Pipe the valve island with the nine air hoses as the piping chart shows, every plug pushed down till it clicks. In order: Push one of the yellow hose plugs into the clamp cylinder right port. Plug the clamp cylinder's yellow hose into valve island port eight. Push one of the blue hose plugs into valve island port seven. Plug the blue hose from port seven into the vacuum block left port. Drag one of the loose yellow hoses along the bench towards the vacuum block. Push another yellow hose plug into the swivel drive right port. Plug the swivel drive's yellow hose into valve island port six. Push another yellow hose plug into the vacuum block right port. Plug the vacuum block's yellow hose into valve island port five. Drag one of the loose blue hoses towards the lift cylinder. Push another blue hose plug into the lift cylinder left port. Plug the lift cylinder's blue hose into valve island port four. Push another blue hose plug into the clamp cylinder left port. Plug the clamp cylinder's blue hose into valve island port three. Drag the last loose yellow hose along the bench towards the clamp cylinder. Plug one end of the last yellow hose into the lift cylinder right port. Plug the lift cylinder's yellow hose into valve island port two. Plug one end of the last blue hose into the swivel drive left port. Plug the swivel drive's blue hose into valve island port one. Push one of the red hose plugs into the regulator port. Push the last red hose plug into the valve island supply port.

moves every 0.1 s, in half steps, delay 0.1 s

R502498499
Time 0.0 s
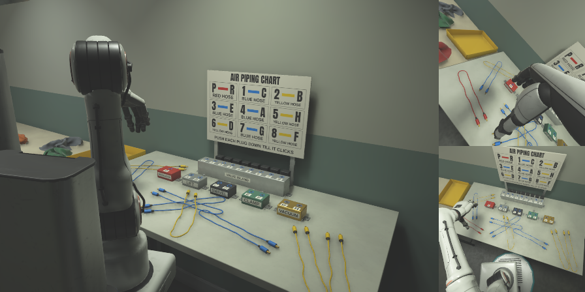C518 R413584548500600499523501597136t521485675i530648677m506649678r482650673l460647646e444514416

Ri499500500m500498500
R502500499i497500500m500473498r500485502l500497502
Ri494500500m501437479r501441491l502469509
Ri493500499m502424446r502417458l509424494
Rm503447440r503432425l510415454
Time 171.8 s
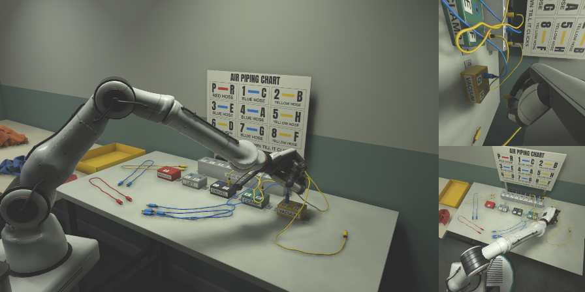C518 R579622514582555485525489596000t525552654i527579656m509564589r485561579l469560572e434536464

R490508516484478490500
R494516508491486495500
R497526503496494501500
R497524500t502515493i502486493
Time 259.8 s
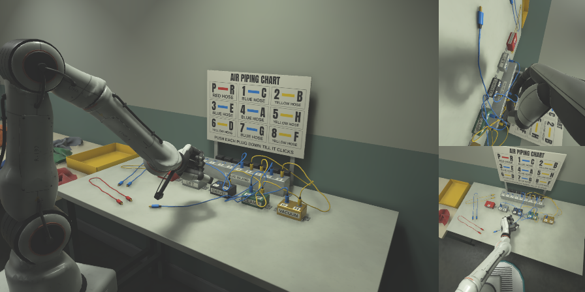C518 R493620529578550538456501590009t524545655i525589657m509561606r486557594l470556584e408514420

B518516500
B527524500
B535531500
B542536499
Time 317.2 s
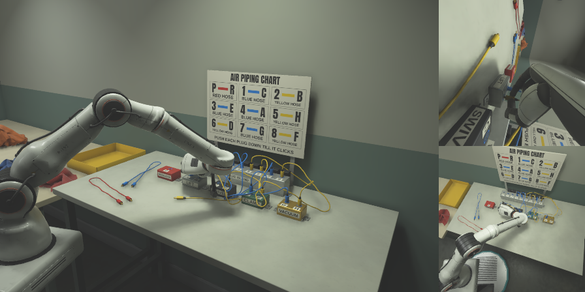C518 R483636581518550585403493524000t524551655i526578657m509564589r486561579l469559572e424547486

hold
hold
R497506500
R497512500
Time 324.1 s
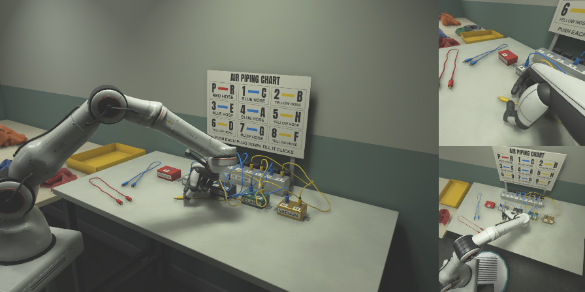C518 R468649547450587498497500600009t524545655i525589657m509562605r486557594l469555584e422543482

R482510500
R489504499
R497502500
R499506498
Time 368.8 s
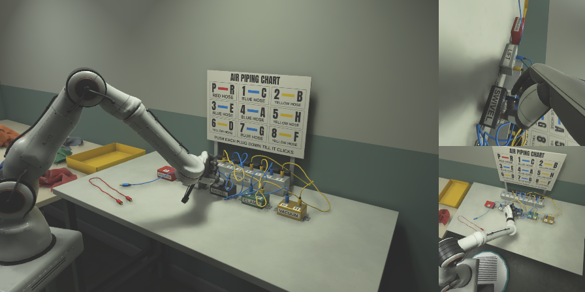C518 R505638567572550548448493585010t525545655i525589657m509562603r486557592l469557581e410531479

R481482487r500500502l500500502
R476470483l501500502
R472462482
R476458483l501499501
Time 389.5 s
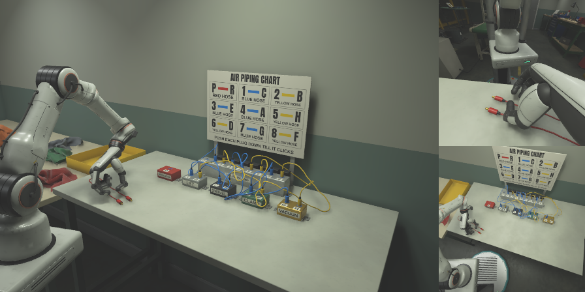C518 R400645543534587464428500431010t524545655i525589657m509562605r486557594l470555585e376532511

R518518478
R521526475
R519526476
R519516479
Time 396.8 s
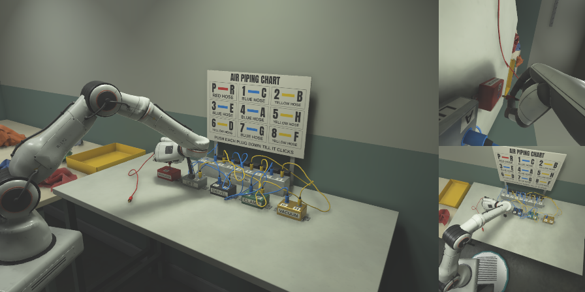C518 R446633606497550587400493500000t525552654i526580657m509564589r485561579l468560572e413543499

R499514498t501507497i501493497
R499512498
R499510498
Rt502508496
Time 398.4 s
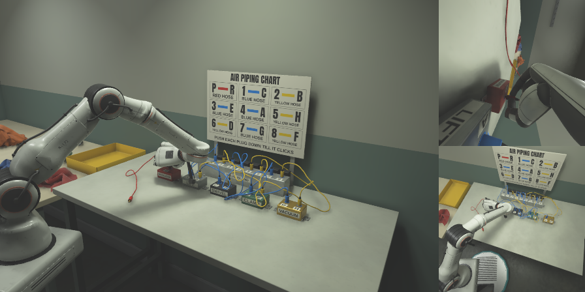C518 R446638606497550587400493500000t523552654i526579656m509564589r485561579l468560572e415545500

hold
R498510494
R498512494
R499512493
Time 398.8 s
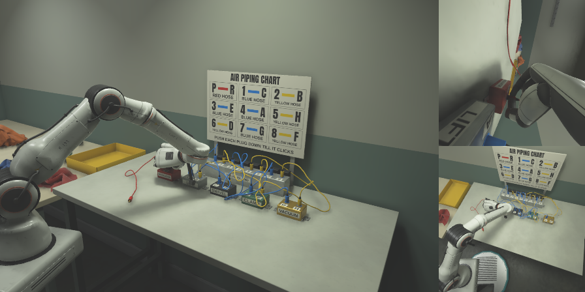C518 R446639605497550587400493500000t523552654i526579656m509564589r485561579l468560572e415546500

R499514493
R498514494
R498516494
hold
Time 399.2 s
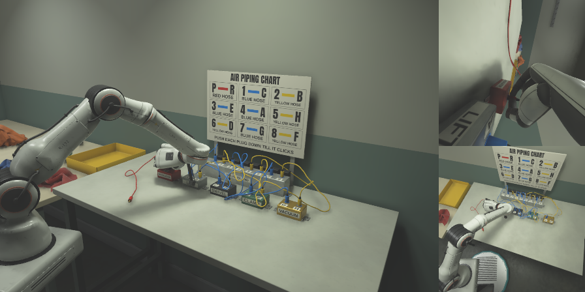C518 R446639605497550587400493500000t521553654i526580657m509564589r485561579l468560572e415546500

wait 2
R497506497t503508497i502491496
R497500497t500499500i500499500l500500501
Ri500501500l500500501
R499500498t500498500i500502500l501500500
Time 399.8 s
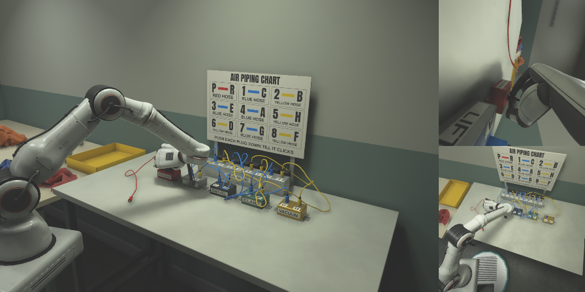C518 R446639605497550586400493500000t521552654i526580657m509564589r485561579l468560572e415546500

R499498498t500498500i499503500l501500500
R499494496t500497500i499503500
R498488488t501493500i499507499m500498506r500498505l501497503
R498482478t502495500m500497510l500498504
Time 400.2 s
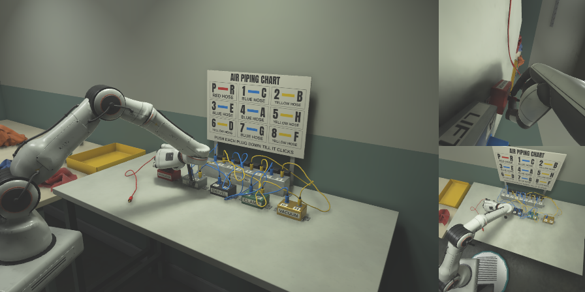C518 R446639605497550587400493500004t521549654i525584657m509564589r485561579l468560572e415545499

R499472470t503497501m500497511r500497510l501498506
R500462466m499500509r500500506
R501458470m499501506r500499503l502497505
R499462477m500500503r500500503l501499505
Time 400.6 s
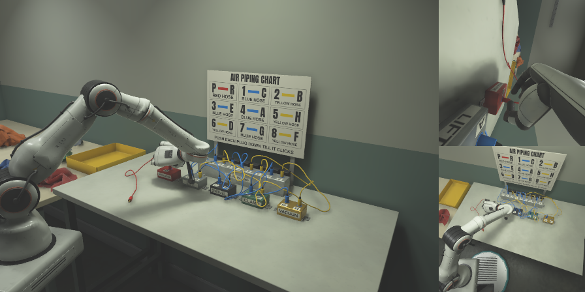C518 R447634599497550587400493500009t524544655i525589656m509561601r486558588l469557578e413541496

R498476488m500500502l501498504
Rr500500503l500500503
R499498498r500500503
Rr500499502
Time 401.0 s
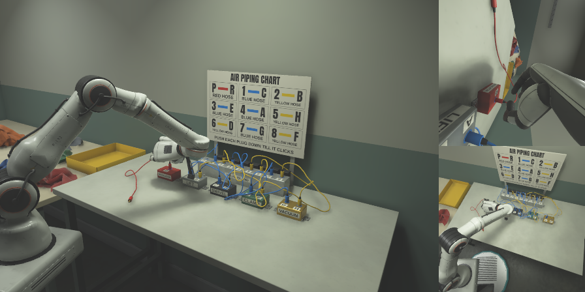C518 R447629596497550587400493500009t524545655i525589656m509561605r486558592l470555583e411538493

R498498494
R498498476500504503500
R501498450497508505500
R500496415493514511500
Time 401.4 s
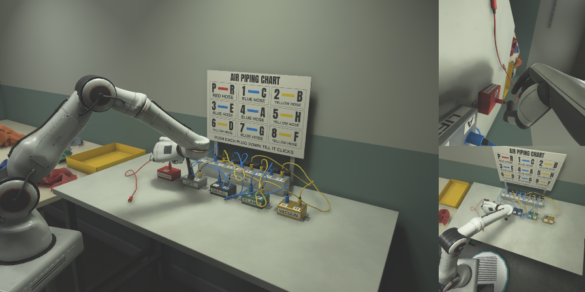C518 R447629593498550586400492502009t524545655i525590656m509561605r486557594l469555584e410536491

R499498392490518513500
R492498405486512514500
R486500439480502514500
R478504464472492513500
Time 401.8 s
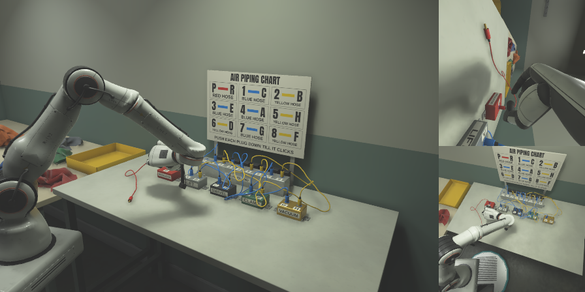C518 R446629573501557582402483513009t524545655i525590656m509561605r486557594l469555584e406529481

R471506477465484514500
R466504484459482513500
R464504485455482511500
R464506485454482507500
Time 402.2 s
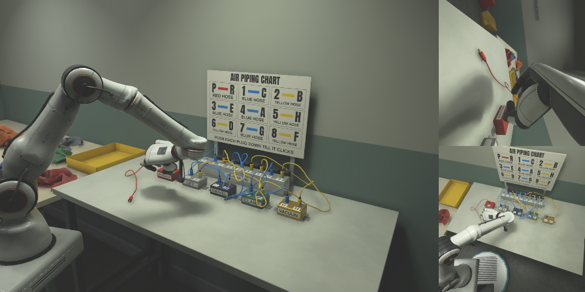C518 R439631567487576564403477509009t524545655i525590656m509561605r486557594l469555584e406530485

R464508485451484504500
R462506485449484501500
R460506486449484498500
R459508487449484495500
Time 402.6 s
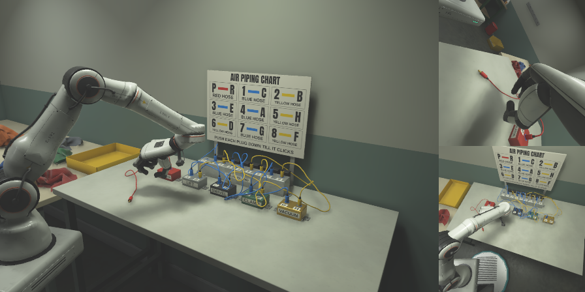C518 R432633562480592534403476506009t524545655i525590656m509561605r486557594l469555584e404532490

R457508486447486492500
R456508487446486488500
R456512487446486482500
R457512486448488481500
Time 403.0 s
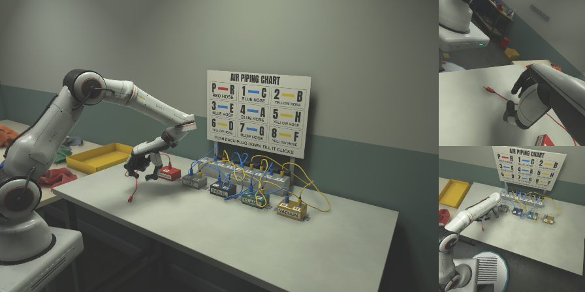C518 R424636557484599494401484503009t524545655i525590656m509561605r486557594l469555584e401534499

R459512487452488480500
R465512490462490482500
R475514492473492486500
R488522495482496494500
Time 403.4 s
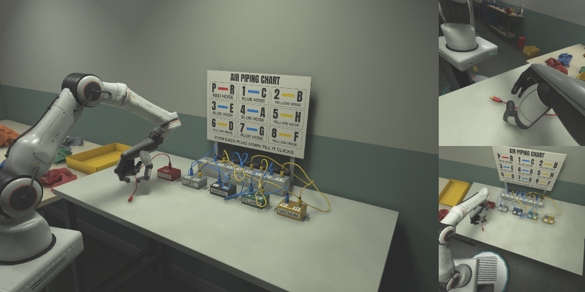C518 R416638553500591459400499496009t524545655i525590656m509561605r486557594l469555584e396538508

R496528498490498500500
R499526498495500504500
R499518498
hold
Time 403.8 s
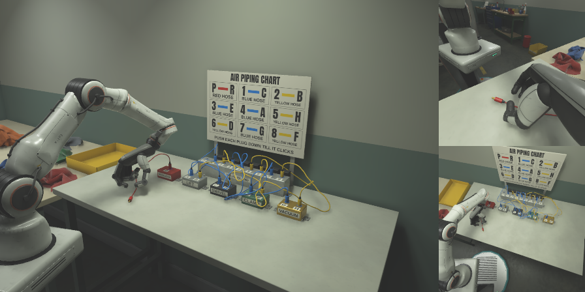C518 R415644552503587450400500494009t524545655i525590656m509561605r486557594l469555584e396543514

R500502497500500500500
hold
hold
hold
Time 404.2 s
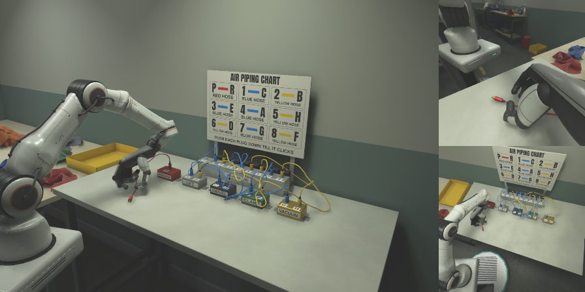C518 R415645552503587450400500494009t524545655i525590656m509561605r486557594l469555584e397543514

hold
R499498498
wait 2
R501508479500502500500
R503520459500504500500
R503524459
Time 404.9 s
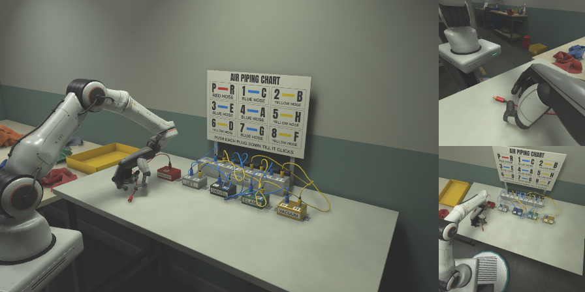C518 R415647548502586450400500496009t524545655i525590656m509561605r486557594l469555584e397542512

R501522470
R499516477502500499500
R499510480
R500504490
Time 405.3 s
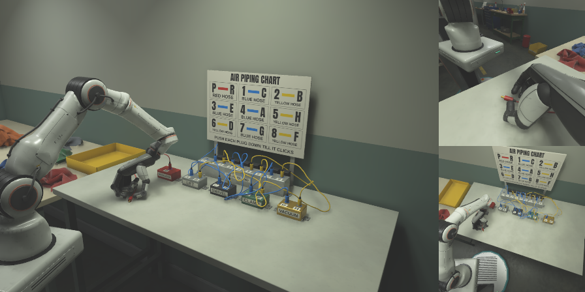C518 R415651543502587450400500496009t524545655i525590656m509561605r486557594l469555584e397541511

R499504498
R498506501
R500508500
hold
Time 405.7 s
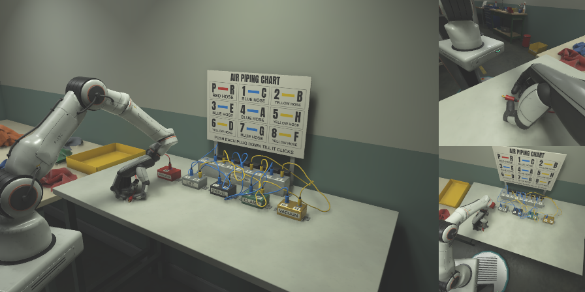C518 R415652543502587450400500496009t525545654i525589656m509561605r486557594l469555584e398541511

R499506498
Rt499501500i500499500
Rt499503499i500497499m500501498r500501497l501501498
Rt500506498i501494498m500500495r500500496l501501496
Rt500511496i501490496r500500496
Rt500513495i502487495m500500495r500500496l501501496
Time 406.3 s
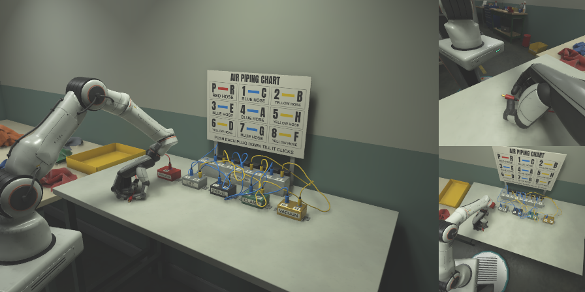C518 R415653543502587451400500496003t526549653i526585654m509561601r486557590l470556581e398541511

Rt501511496m500500496r500500496l501501497
Rt501510497i502490497m500500496r500501496l501501497
Rt501511496i502489496m500500496r500501496l500501497
Rt500512495i502488495m500500496r500501496l500501497
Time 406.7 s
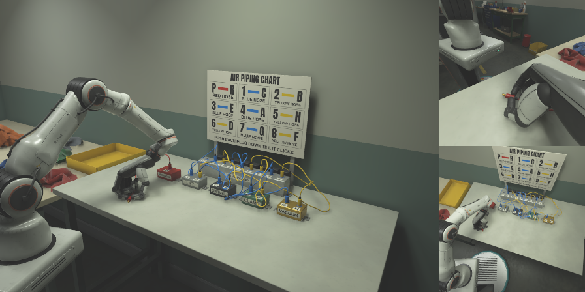C518 R415653543502587450400500496000t526553652i526582654m509561595r486558586l470557577e398541511

R499502496t500513495i502488495m500500496r500501496l500501497
R499500496i502487495m500501497r500501497l500501497
R499490496
R499476496503500497500t501513494i502487494m500502498r499502498
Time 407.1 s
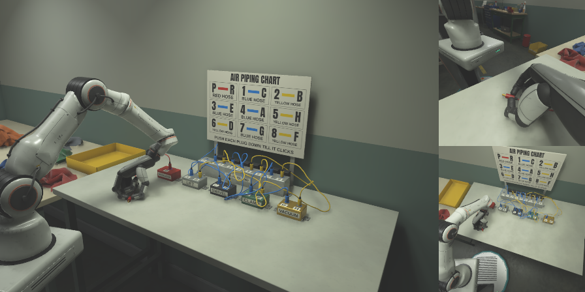C518 R415652543502587450400500496000t525554653i526581655m509562591r486559581l469559573e398541511

R502458499510504497500t501512494i502489494
R505446503516508497500t501507496i501493496m500502498r499502498l500501499
R520450512526516500500t501505497i501495497m500501499
R535460523535524502500t501505498i501496498
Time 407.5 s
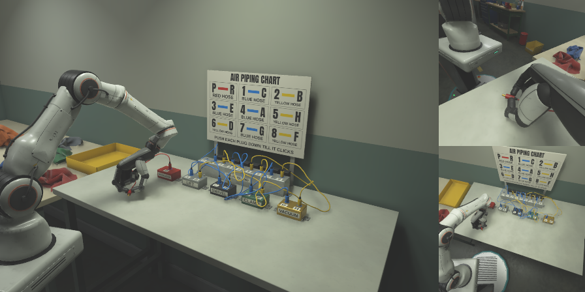C518 R416644544502591458400503500000t525553653i526581655m509564588r485561579l469560572e395535505

R548466533545532504500t501507497i501494497
R553466539551536502500t501506498i501495498
R556464542554536500500t501508497i501493497l501499500
R554466544551532496500t501509496i501492496
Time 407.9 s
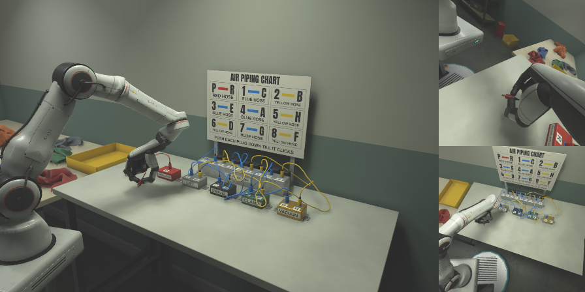C518 R426637554495599491403497525000t525553654i526581655m509565588r485561579l469560572e396529494

R555468545549530493500t501511495i502490495
R555470548546530490500t501512494i502489494
R552472548542528488500t502513493i503487493
R551474549541526487500
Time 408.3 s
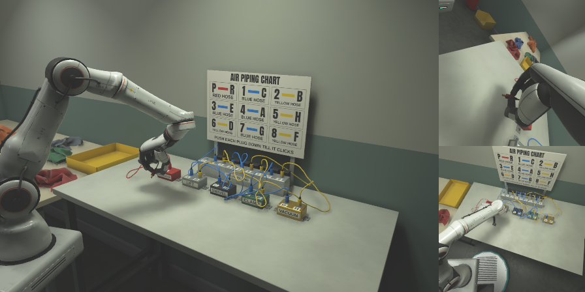C518 R439630566501596527411489544000t525554654i526581655m509565588r485561579l469559572e396525485

R550474552537526485500t502515493i503486493
R550478552534526482500
R549478553532524482500
R546480553528522480500
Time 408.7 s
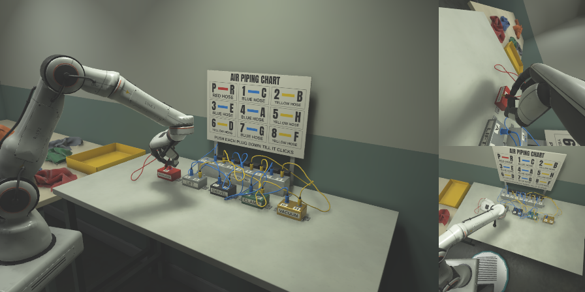C518 R452624580520584550420485558000t525554654i528581656m509565588r485561579l469559572e394523481

R547482554525520480500
R547484554522520479500
R549484556521520478500
R547484557518520478500
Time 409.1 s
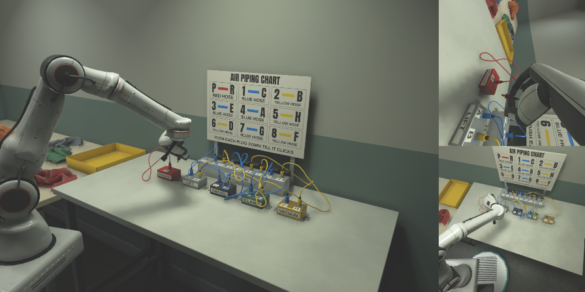C518 R463621591538573557426486566000t525554654i528581656m509565588r485561579l469559572e394523482

R546486558515520477500
R547488560512520477500
R547490560509520477500
R548488559508520478500
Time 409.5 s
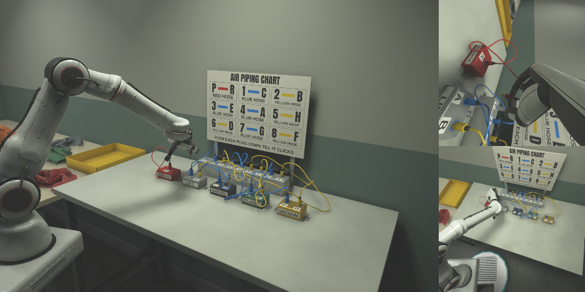C518 R477617606559559555436492577000t525554654i528581656m509565588r485561579l469559572e395526488

R546490558506518479500
R544490557505516481500
R537496548502514483500
R526502535501510489500
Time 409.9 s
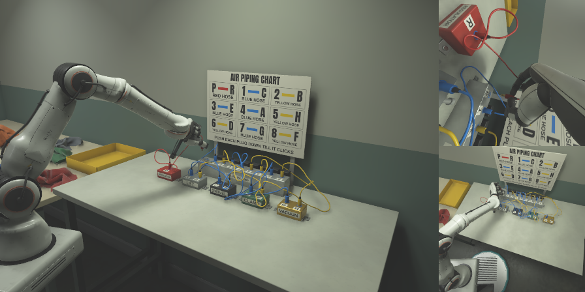C518 R487615616571550549444497583000t525554654i528581656m509565588r485561579l469559572e397529493

R513512523501506494500
R506522513500504497500
R499524506499502498500
R498516501t500511495i500489495
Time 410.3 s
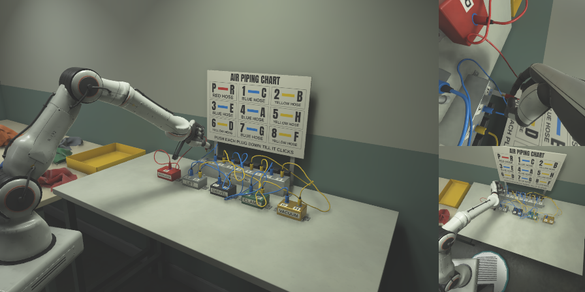C518 R490619620575548545449500586000t525554654i528581656m509565588r485561579l469559572e399533498

R499506498500498500500t500507497i499493497r500501499
hold
R499498498r500501500
hold
